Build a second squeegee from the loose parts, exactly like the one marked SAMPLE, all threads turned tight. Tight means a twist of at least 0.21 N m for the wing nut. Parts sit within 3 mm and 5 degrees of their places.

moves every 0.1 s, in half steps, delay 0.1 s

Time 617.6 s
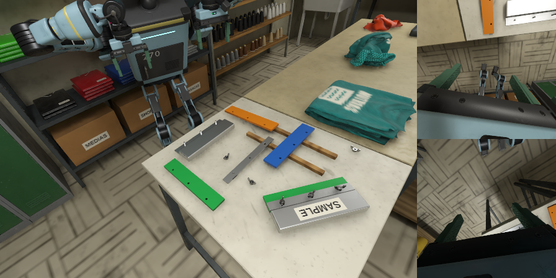C541 R419583460500600500592500540110e344540449 L501571476500600501408500460110e547529537

hold
B503500499
B512501495
B524503491
B536504486
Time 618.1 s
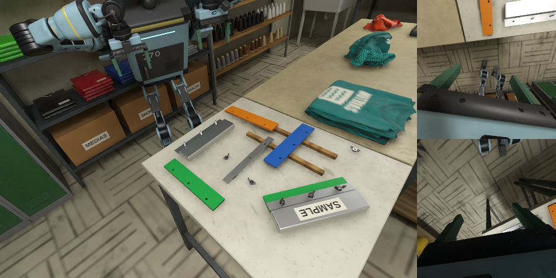C541 R419582456500600500592500538110e344540445 L501570472500600500408500462110e549529531

B546505482
B554505479
B559506477
B563506476
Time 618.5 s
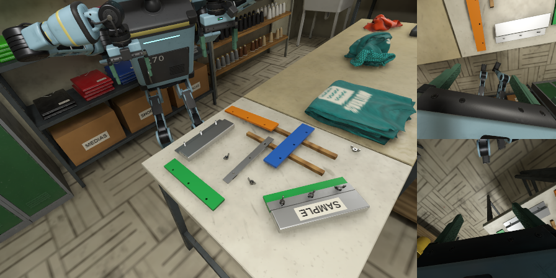C541 R423583439500600500594500534110e347540435 L506571450500600500406500466110e555529511

B566506475
B564506475
B561506476
B555505478
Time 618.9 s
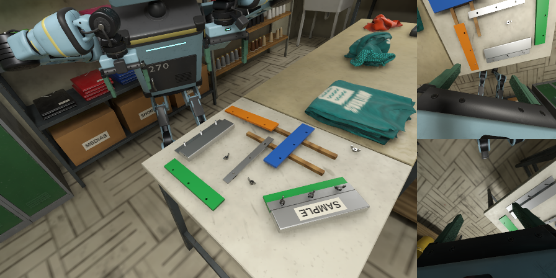C541 R427583414500600501596500526110e351540416 L510571419500600501404500474110e563529477

B547504482
B539504485
B528503489
B516502493
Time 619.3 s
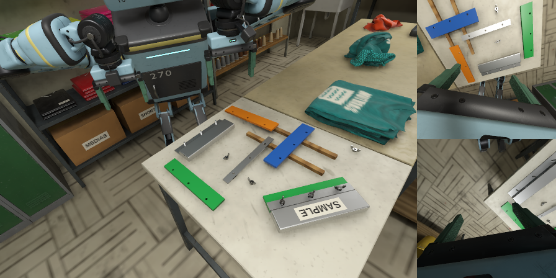C541 R428583395500600501598500521110e352540399 L512571395500600501402500479110e568529446

hold
hold
hold
hold
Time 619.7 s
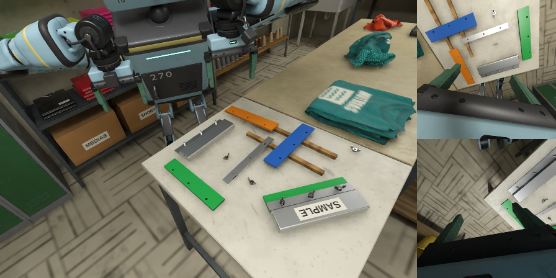C541 R428583395500600500598500521110e352540399 L511571395500600500402500480110e568529445

hold
hold
hold
R522522483500492500466 L529500498
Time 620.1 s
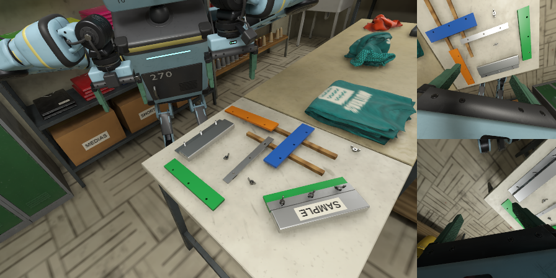C541 R428583394500600500598500521110e352540399 L511571395500600501402500480110e568529445

R546548463500484500500 L559500495
R566568447500478500500 L584502490
R577574441500474500500 L594502488
R578580438498472501500 L591500490e533518534
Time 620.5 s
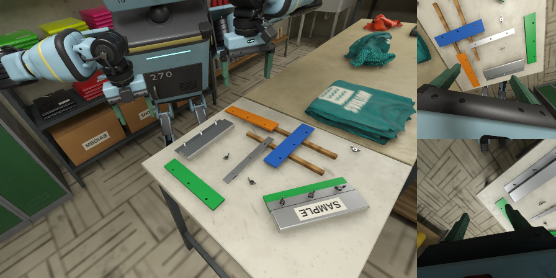C541 R438594386500600501594500533076e360544393 L525571393500600501402500480110e573532448

R578580438497472499500 L578500493e525508532
R578580438499470498500 L563500494
R577580436499472498500e581538485 L548500496
R576578439497474499500 L526500497
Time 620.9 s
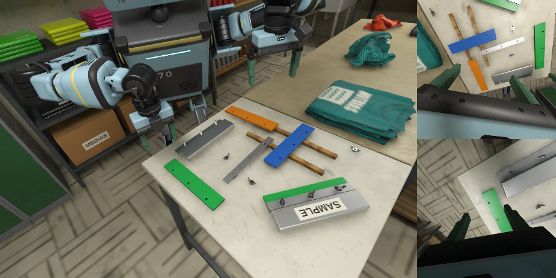C541 R455611372499600501585500552076e378554387 L540571391500600501402500480110e579535454

R568572446497474499500 L511500499
R551566460499478498500
R533556473499484498500
R516532484
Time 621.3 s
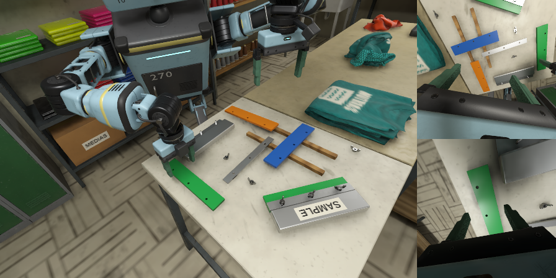C541 R467626362499600501575500566076e394563385 L543571391500600501402500480110e580536455

R505510493497498499500 L498500501498500501500
hold
hold
hold
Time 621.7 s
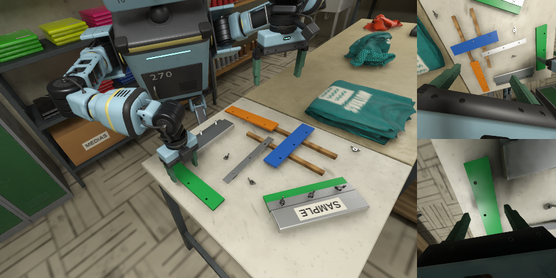C541 R468629361500600500574500568076e397565386 L543571391500600500402500480110e580536456

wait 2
R507524492500498500490
R514548483
R512554484
R506542490
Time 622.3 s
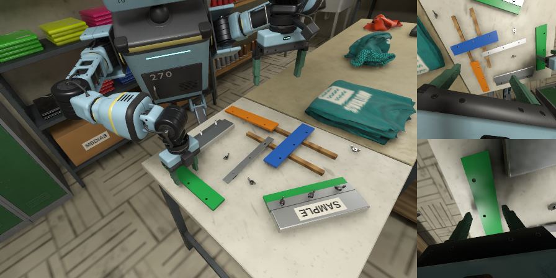C541 R470634359500600500573500568066e399568386 L543571391500600500402500480110e580536456

R501526497
hold
hold
hold
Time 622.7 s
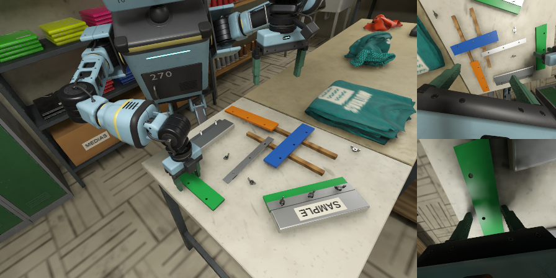C541 R471638358500600500573500568066e401571386 L542571391500600500402500480110e580536456

hold
R500514500500500500460
R500514500500500500460
R500514500500500500460
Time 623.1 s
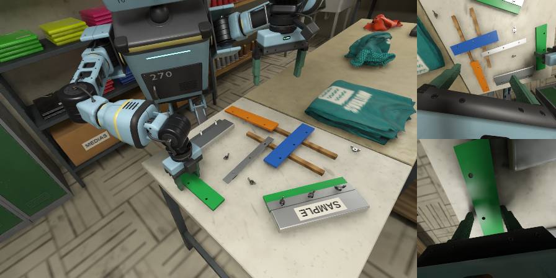C541 R471638358500600500573500568050e401571386 L542571391500600500402500480110e580536456

R500514500500500500490e500498500
R500508500500498500490
R499484503500490500490
R500454512500476500500
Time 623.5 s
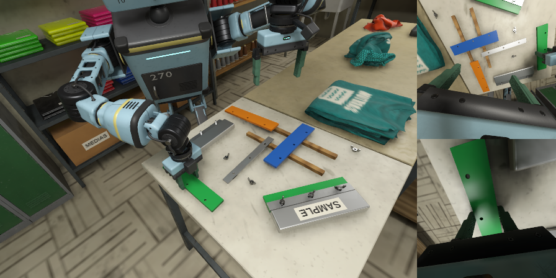C541 R471637358500600501571500571050e400570386 L543571391500600500402500480110e580536456

R496434541497454499500
R492440576500438500500
R489464600500430500500e467472498
R490484609501428502500e477480499
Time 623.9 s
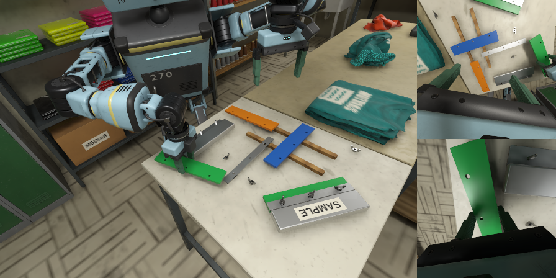C541 R470626372501600499536500593050e394563385 L542571391500600500402500480110e580536456

R489496612501426502500e481490499
R490500613501426502500e493498499
R490500613501428502500e497498499
R490498613503428501500e507498501
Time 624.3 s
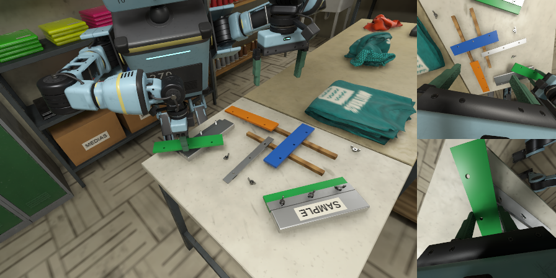C541 R468625396500600499482501598050e392562385 L543571391500600500402500480110e580536456

R491500606503432501500e514498501
R492502596500438500500e524500502
R493510577500450500500e521504500
R496512558500460500500
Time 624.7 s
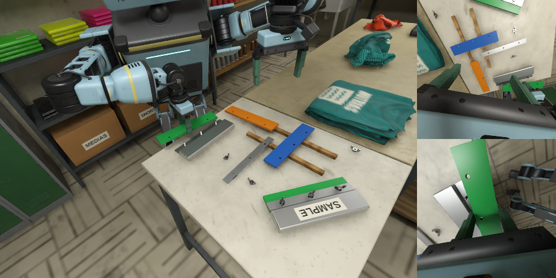C541 R466626415500600499443501582050e395561386 L543571391500600500402500480110e580536456

R497506531501478502500
hold
R500500500502500499500
hold
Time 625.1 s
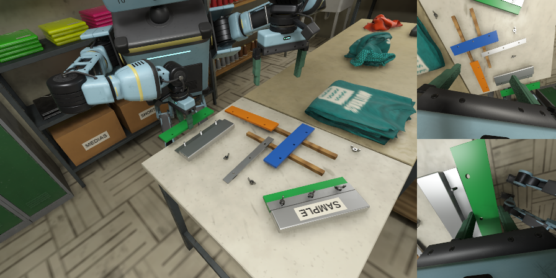C541 R466627420500600500433500574050e398562386 L543571391500600500402500480110e580536456

R500500500
hold
hold
R519500530
R538500559500498500500
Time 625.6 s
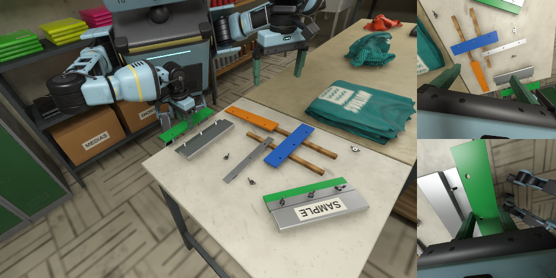C541 R467627423500600500433500574050e400563386 L542571391500600500402500480110e580536456

R544500567
R538500559500498500500
R521500534
R507500512
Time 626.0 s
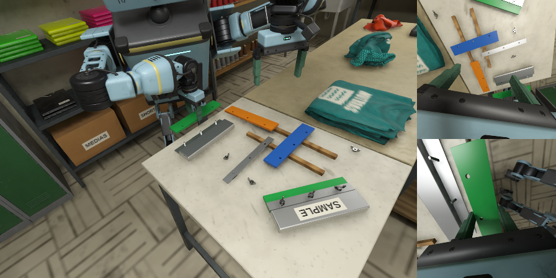C541 R475627434500600500432500573050e412564388 L543571391500600500402500480110e580536456

hold
hold
hold
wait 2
R513500486
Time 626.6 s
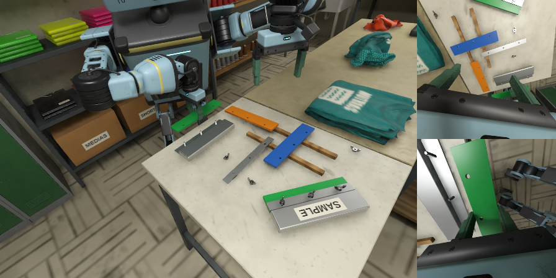C541 R475627434500600500432500573050e414564389 L543571391500600500402500480110e580536456

R527500474
R537500463
R539500460
R537502463e515496506
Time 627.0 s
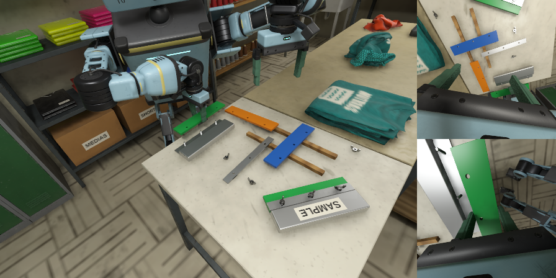C541 R480628429500600500432500573050e415564389 L543571391500600500402500480110e580536456

R528504473
R516506484 L500500500
R504508495
R500508500
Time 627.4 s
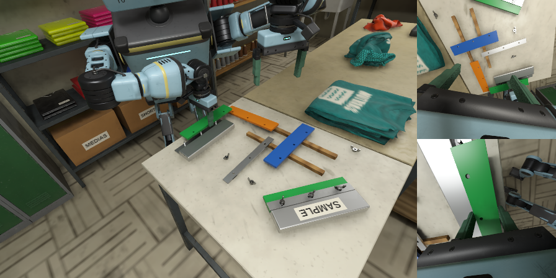C541 R486629423500600500432500573050e417564390 L543571391500600500402500480110e580536456

R500510500
R500510500
R500510500
R498510501
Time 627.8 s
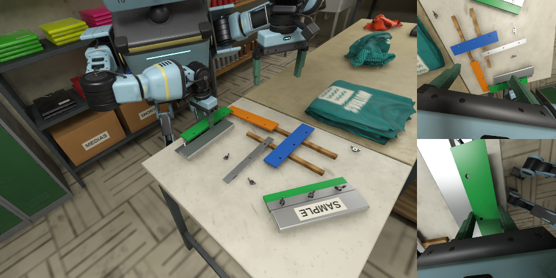C541 R486630423500600500432500573050e417565390 L543571391500600500402500480110e580536456

hold
hold
R483492503
R463476504
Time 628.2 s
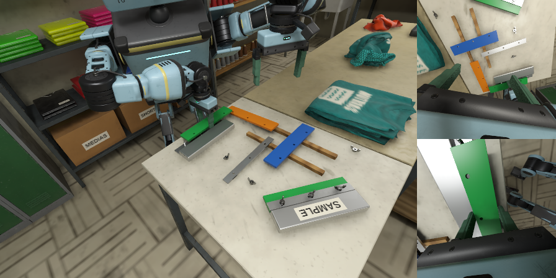C541 R486630423501600499432501573050e417565390 L543571391500600500402500480110e580536456

R438476505
R422490507
R423498506500502500500e440490488
R438498505
